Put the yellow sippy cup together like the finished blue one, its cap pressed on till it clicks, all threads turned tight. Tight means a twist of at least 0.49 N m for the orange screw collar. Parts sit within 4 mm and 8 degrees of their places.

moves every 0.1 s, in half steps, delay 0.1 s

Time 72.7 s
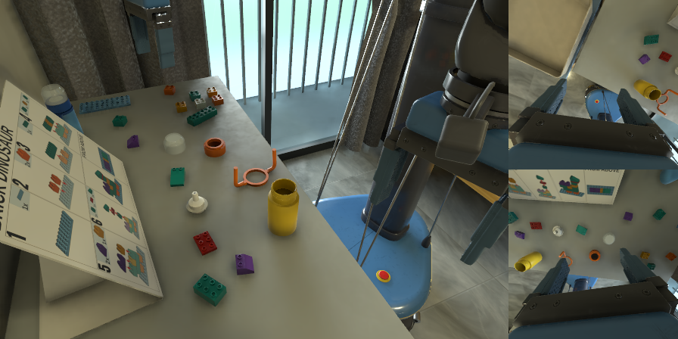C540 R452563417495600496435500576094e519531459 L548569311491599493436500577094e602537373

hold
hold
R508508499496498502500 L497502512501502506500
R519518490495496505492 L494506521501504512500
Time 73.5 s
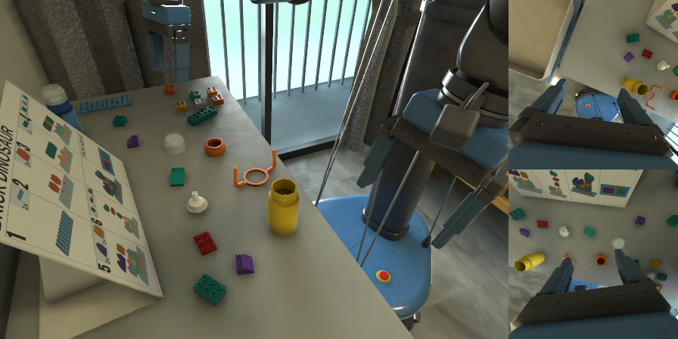C540 R460572413489598485429503571077e528536463 L545572322472596497441485579094e608541380

R577574467474480521500 L482524597514498549500
R578574464474480521491 L479524595520492550500
R576574463475482523500 L481524593526488549500
R574576463477482523494 L481524595532484548500
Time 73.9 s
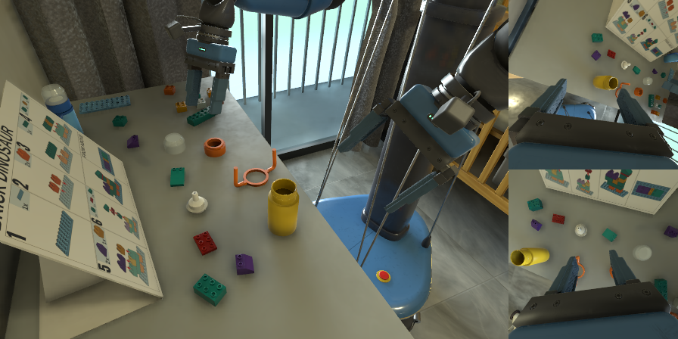C540 R479590404476590463418502557058e553543479 L541578345436576508451451572094e627543403

R564574466480484521500 L483522595542478547500
R551570470482488518500 L485520594552474544497
R536560478486492514500 L485520594563474541500
R520550483491494509500 L485522594573476537500
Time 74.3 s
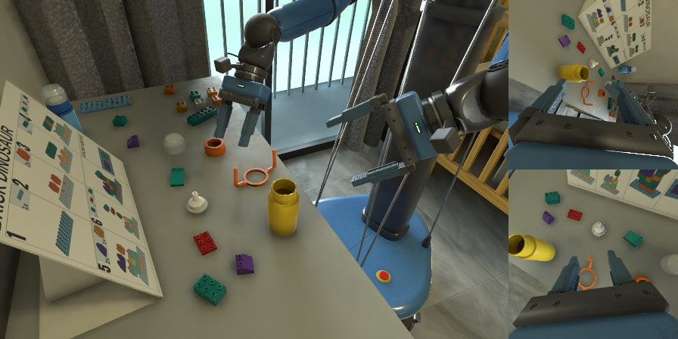C540 R490604398469581450413498550052e560543486 L538582363415550515461419544094e636541414

R507534489 L487522590583478534500
R501520492500498500497 L488518586588482530500
R500510496 L493516577584488524500
L496514565575494521500
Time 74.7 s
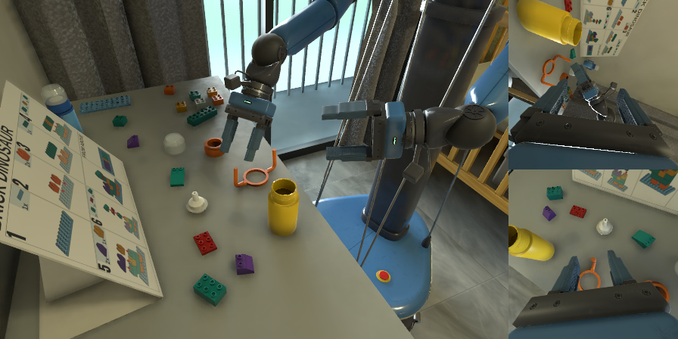C540 R492610396468579448412497548052e560543486 L535586383403515521481404481091e644539417

L496510547554498516500
L497506529531500510500
L498502514515500506500
L498500504506500501500
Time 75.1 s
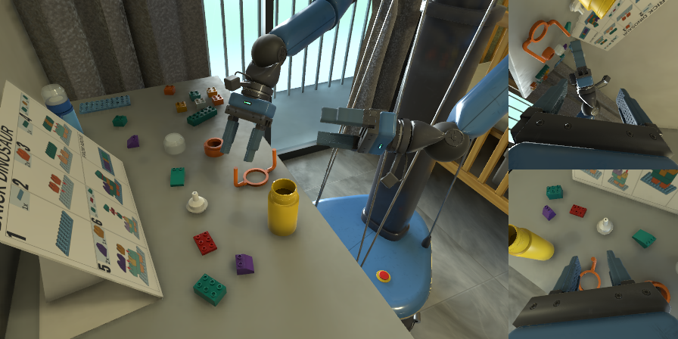C540 R492611396468579448412497548049e560543486 L534588392402497521491415448091e646540411

hold
hold
hold
hold
R500506498
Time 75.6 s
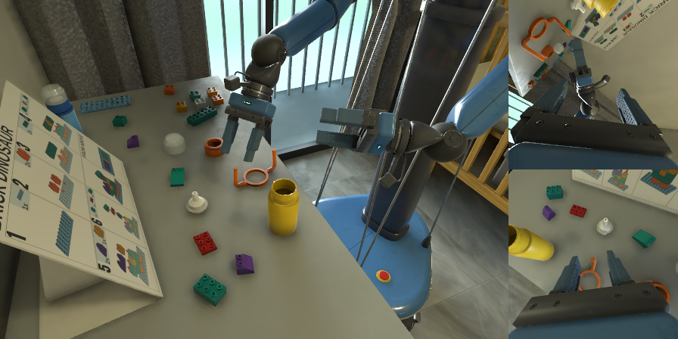C540 R492611396468579448412497548049e560543486 L534588392402497521491416447091e645540411

R498516496500500500493
R495528493
R493538491500502500487
R495544491
